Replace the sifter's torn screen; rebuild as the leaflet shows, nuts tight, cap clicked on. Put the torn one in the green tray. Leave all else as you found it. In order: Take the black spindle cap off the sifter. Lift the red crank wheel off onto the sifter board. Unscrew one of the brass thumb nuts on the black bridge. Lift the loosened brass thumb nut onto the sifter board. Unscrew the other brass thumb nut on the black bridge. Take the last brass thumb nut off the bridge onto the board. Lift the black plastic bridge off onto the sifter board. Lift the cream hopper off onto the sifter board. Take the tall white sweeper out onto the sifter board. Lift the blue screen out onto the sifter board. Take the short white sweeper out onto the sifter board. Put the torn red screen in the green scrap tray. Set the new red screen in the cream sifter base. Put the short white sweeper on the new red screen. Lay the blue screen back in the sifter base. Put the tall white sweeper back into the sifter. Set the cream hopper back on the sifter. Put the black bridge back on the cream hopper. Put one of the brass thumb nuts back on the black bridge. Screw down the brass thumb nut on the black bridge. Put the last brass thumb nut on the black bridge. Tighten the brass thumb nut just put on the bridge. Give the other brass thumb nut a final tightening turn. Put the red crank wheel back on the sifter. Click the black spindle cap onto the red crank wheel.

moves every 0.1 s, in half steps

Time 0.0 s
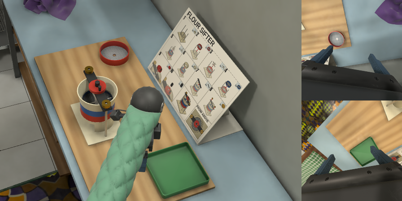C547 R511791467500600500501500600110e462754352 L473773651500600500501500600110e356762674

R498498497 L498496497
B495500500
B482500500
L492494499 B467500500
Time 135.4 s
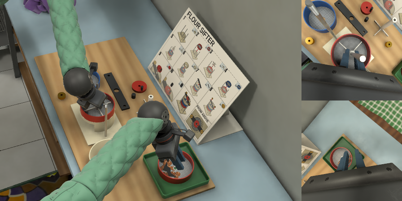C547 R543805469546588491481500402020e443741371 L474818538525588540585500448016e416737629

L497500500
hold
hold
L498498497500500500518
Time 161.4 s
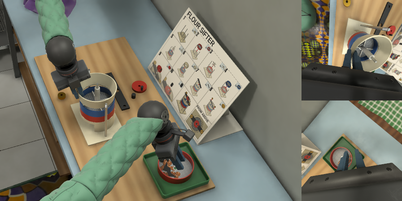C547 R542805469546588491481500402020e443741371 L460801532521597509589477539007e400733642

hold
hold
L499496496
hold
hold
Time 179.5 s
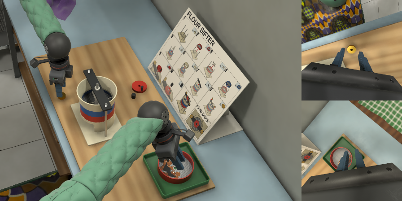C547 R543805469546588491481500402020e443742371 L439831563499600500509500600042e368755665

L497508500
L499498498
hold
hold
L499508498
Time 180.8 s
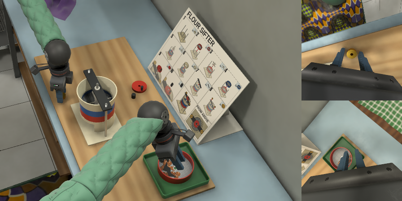C547 R542805469546588491481500402020e443742371 L439838563501600500509500600042e369758665

L499496498500500500464
hold
hold
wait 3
L499470498500486500500e508486494
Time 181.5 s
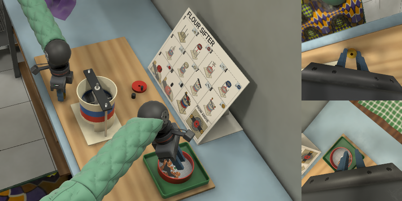C547 R543805469546588491481500402020e443742371 L439837563500600500507500600027e369758665

L499440498500468500500e504480495
L500416497500442500500e499474498
L505400496500420500500
L511394494501410502500
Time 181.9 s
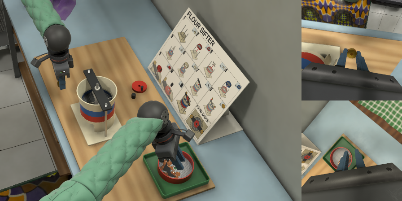C547 R542805469546588491481500402020e443742371 L440822563501600500469500595027e367753665

L517394492501408502500
L527398492500410500500e524458482
L536398491500408500500e530450477
L548404487500406500500e542446469
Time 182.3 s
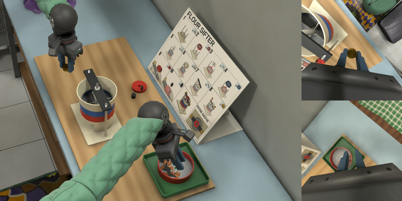C547 R543805469546588491481500402020e443742371 L447797561500600500412500547027e370744662

L560418483502406499500
L574444479502410499500
L579474478500418500500
L557506482500438500500e550482467
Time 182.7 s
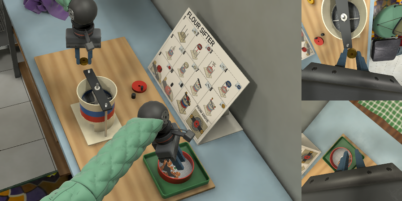C547 R543805469546588491481500402020e443742371 L461788558499600500400499490027e381735655

L528524491502460499500
L506518498500482497500
hold
hold
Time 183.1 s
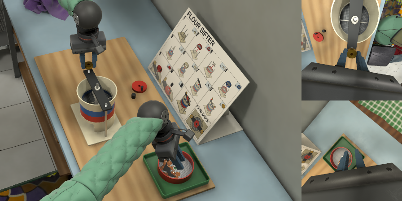C547 R542805469546588491481500402020e443741371 L465792557500600500404500472027e383734654

L499498496500500500500
L499498496
L499498496
L498500497
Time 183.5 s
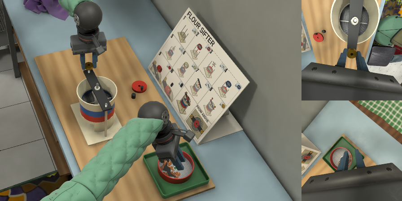C547 R543805469546588491481500402020e443742371 L466792557499600500404500472027e384734653

L498502497
L496506498
L496508498
L499508498
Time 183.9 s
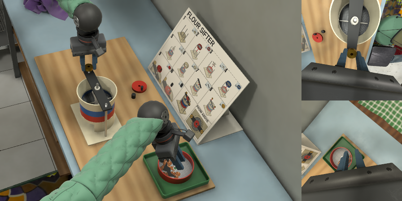C547 R542805469546588491481500402020e443742371 L465794557500600500404500472027e384735654

L499496498
hold
hold
hold
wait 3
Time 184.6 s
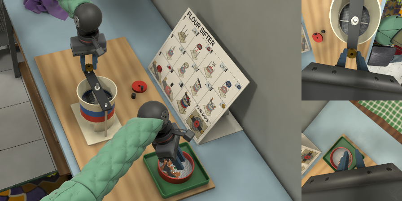C547 R543805469546588491481500402020e443742371 L465794557500600500404500472027e384735654

L498500497
L496504498
L496506498
L499506498
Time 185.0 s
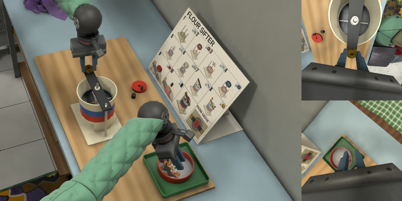C547 R543805469546588491481500402020e443742371 L465795557500600500404500472027e384736654

L499502498
hold
L496496498
hold
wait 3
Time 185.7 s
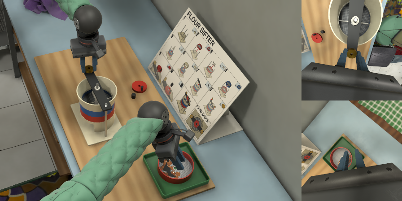C547 R543805469546588491481500402020e443742371 L465796557500600500404500472027e384736654

L499496498500544500500
L499496498500590500500
L499496498500608500500e514512495
L499496498500608500500
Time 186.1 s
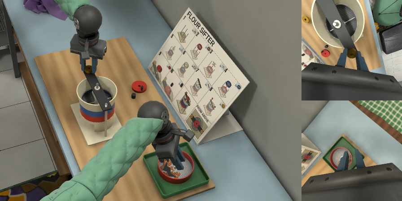C547 R542805469546588491481500402020e443742371 L465796557500600500406500535027e385738654

L499496498500606500500e514510495
L499496498500608500500
L499496498500610500500e514510495
L497496500500608500500
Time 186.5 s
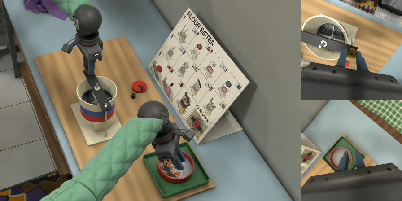C547 R542805469546588491481500402020e443741371 L465796557500600500451500587027e385740654

L497496500500608500500e511508494
L497496500501608502500
L499496498500608500500
L499496498500608500500e514512495
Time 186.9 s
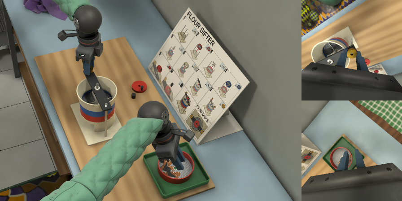C547 R543805469546588491481500402020e443742371 L466796557500600500528500596027e385742655

L499496498500610500500
L499496498500610500500e510510497
L497496500500610500500
L497496500500610500500e511508494
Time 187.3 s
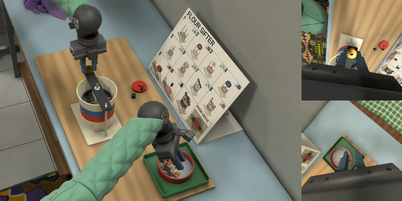C547 R543805469546588491481500402020e443742371 L465796557500600500590500544027e386744655

L499496498500608500500
L499496498500608500500
L499496498500610500500e512512496
L499496498500608500500
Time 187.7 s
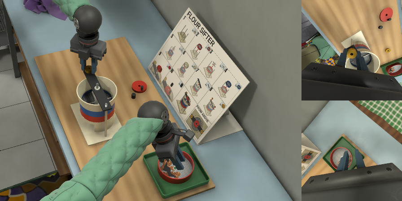C547 R543805469546588491481500402020e443742371 L465796557500600500590500457027e386746655

L499496498500608500500e512506493
L499496498500610500500
L499496498500608500500e514506492
L499496498500606500500
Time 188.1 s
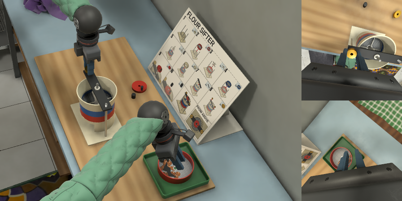C547 R543805469546588491481500402020e443742371 L465796557500600500531500405027e386748655

L499496498500608500500
L499496498500610500500e512508493
L499496498500610500500
L499498498500600500500
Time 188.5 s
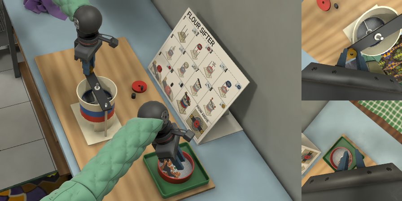C547 R543805469546588491481500402020e443742371 L465796557500600500461500408027e387749655

L499496498500564500500e512506493
L499496498500526500500
hold
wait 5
L499496498500500500511
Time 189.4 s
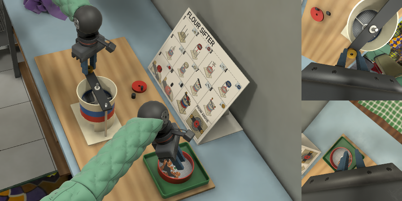C547 R543805469546588491481500402020e443742371 L465796557500600500436500423027e387750655

hold
hold
hold
L495498496500496500500
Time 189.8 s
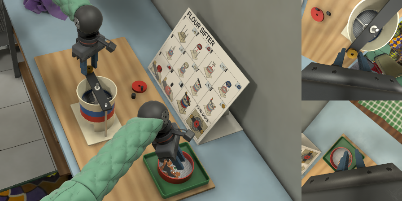C547 R543805469546588491481500402020e443742371 L466796557500600500436500423038e387750655

L495498496500464500500
L498496497501424502500
L499496496501402502500e513492490
L498498497502394499500
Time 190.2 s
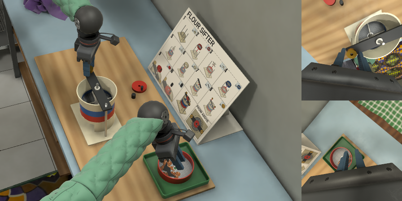C547 R543805469546588491481500402020e443742371 L465796557499600500477499403038e387749655

L498496497502386499500
L497496500500386500500e506494495
L499496498500388500500
L498496497502388499500e508492494
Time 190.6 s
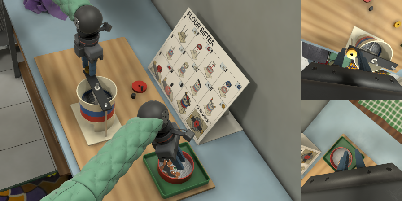C547 R542805469546588491481500402020e443741371 L465796557499600499566500424038e386748655

L498498497502386499500
L499496498500388500500e506494495
L497496500500390500500
L497496500500390500500e508490491
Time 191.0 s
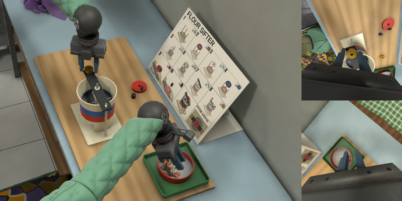C547 R543805469546588491481500402020e443742371 L465796557500600500600500498038e386746655

L498496497500388500500
L498494497500388500500
L499496498501388502500e511492492
L499498498501388502500
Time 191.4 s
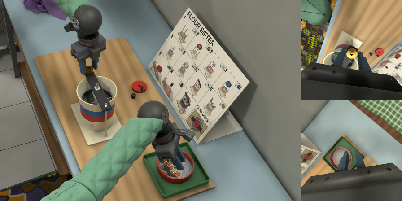C547 R543805469546588491481500402020e443742371 L466796557500600500568500573038e386744655

L498496497502386499500e510490493
L496496498502388499500
L497496500500388500500e508494494
L497498500500388500500
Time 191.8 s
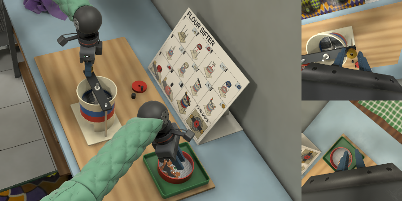C547 R542805469546588491481500402020e443742371 L465796557500600500501500600038e386742655

L499496498500390500500e508488491
L498496497500388500500
L498496497500388500500
L496496498502388499500e510494493
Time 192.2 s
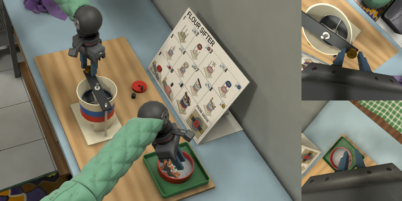C547 R543805469546588491481500402020e443742371 L465796557499600500427499568038e385740654

L497496500502388499500
L498496497500390500500e508486491
L498498497500416500500
L499496498500460500500
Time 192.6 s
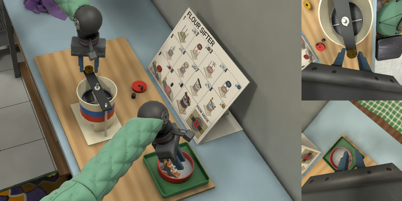C547 R543805469546588491481500402020e443742371 L465796557499600500400499496038e385737654

hold
L499496498500500500462
L498496497
hold
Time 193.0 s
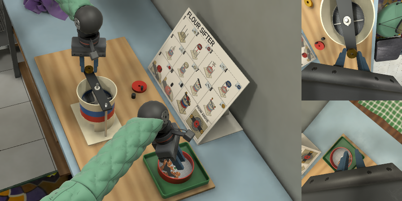C547 R543805469546588491481500402020e443742371 L465796557499600500400499495028e385737654

hold
hold
L498496497500530500500
L498496497500574500500
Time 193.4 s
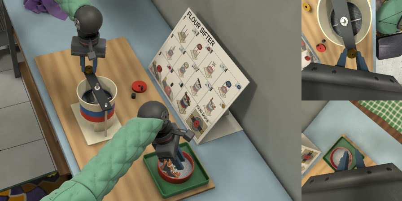C547 R543805469546588491481500402020e443742371 L465796557499600500400499503027e385738654

L498496497500604500500e512510496
L498496497500614500500
L498496497500614500500e512510496
L498496497500612500500
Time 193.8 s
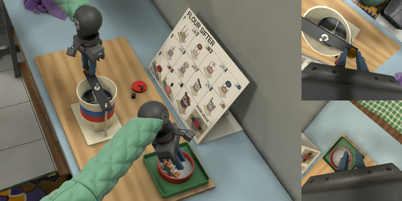C547 R543805469546588491481500402020e443742371 L466796557500600501441499581027e385740654

L498496497500614500500e510510497
L498496497498610501500
L498496497498612501500
L498496497498614501500e510514497
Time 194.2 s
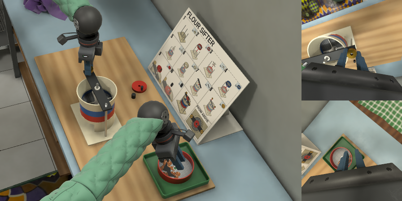C547 R543805469546588491481500402020e443742371 L466796557500600501521499598027e386742654

L498496497498614501500
L498496497498610501500e510512497
L498496497498612501500
L498496497498612501500e509512498
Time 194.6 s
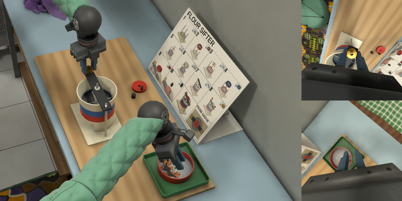C547 R543805469546588491481500402020e443741371 L466796557501600501587499550027e386744655

L498496497498612501500
L498496497498610501500e511508494
L498496497500610503500
L498498497500612503500
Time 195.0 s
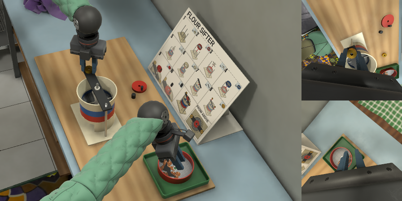C547 R542805469546588491481500402020e443742371 L465796557500600500595500469027e386746655

L498498497498612501500e510514497
L498498497500610500500
L498498497500614500500e512506493
L498498497500610500500
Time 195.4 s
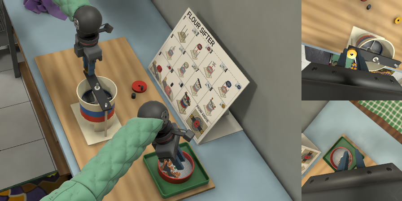C547 R543805469546588491481500402020e443742371 L465796557500600500550500413027e387748655

L498498497500612500500
L498498497500612500500e512510493
L498498497500612500500
L498498497498610501500
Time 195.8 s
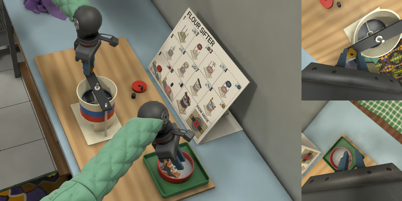C547 R543805469546588491481500402020e443742371 L465796557500600500460500408027e387749655

L498498497498582501500e512506493
L498498497500540500500
hold
hold
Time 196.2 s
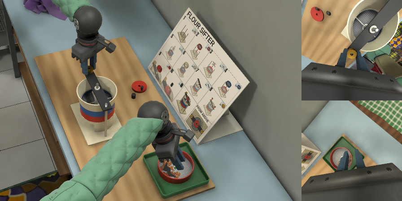C547 R543805469546588491481500402020e443742371 L465796557500600500436500423027e387750655

L499496498500500500500
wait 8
L499496498500500500511
hold
hold
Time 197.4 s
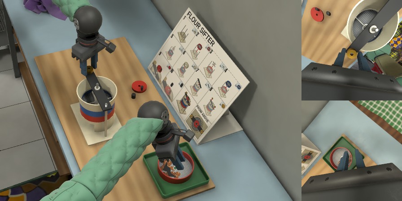C547 R543805469546588491481500402020e443742371 L466796557500600500436500423038e387750655

L496498498
L496498498500486500500
L496496498500448500500
L498496497500414500500e510496493
